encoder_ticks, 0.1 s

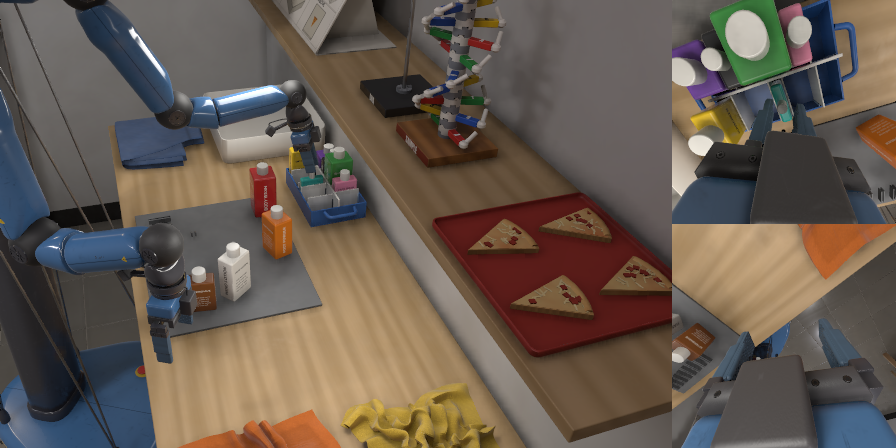R joints 13 4 110 0 -115 -13, 439 -298 195, 0 0 -100, 0 -100 0, 94. L joints 33 20 76 8 -84 -31, 537 480 133, 25 1 -97, 3 -100 0, 30. Torso joints 775. Base. Camera 869 -1129 1133, -12 80 -59, 98 18 4
2196,2096,3302,2048,745,1900,94,2425,2277,2913,2135,1096,1693,30,775,0,0,2048

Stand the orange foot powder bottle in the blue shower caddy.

2197,2096,3302,2048,745,1899,94,2393,2253,2984,2106,1045,1788,30,775,0,0,2048
